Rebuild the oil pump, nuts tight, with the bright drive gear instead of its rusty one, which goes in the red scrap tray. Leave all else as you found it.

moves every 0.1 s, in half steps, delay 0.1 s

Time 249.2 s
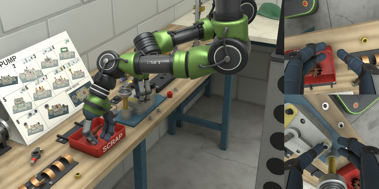C528 R494673572500600500537500407026t500476646i512519647m488519646e579596584 L461672505500600500427500431020t500519645i512482647m488482647e554598491

R511502469t500506499
R483500476t500505499
R463500486
R456500499t500501500
R455498509t500497501
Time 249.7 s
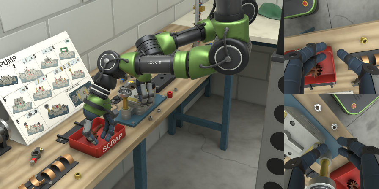C528 R492674568500600500537500407017t500485644i512519647m488519646e577596582 L461672505500600500427500431020t500519645i512482647m488482647e554598491

R468498513t500495501
Rt500493502
hold
Rt500499500
hold
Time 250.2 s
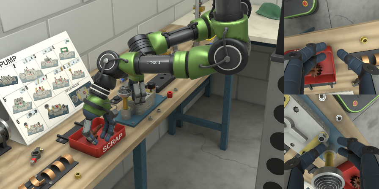C528 R488674569500600500537500407023t500479646i512519647m488519646e573595582 L461672505500600500427500431020t500519645i512482647m488482647e554598491

hold
R506490505500498500500
R511482513500494500500
R518484522500490500500
R521492528500488500500
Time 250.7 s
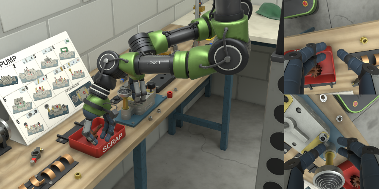C528 R489672571500600500539500408022t500480645i512519647m488519646e575596583 L461672505501600500427500431020t500519645i512482647m488482647e554598491

R523504531500488500500
R521510528500490502500
R516516522500492502500
R509518511
R506514505500498500500
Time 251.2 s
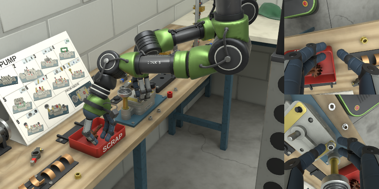C528 R492674576500600500545500411022t500480645i512519647m488519646e580597585 L461672505500600500427500431020t500519645i512482647m488482647e554598491

hold
hold
R502500500
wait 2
Rt500508500m500493501
Rt500515497m500486495
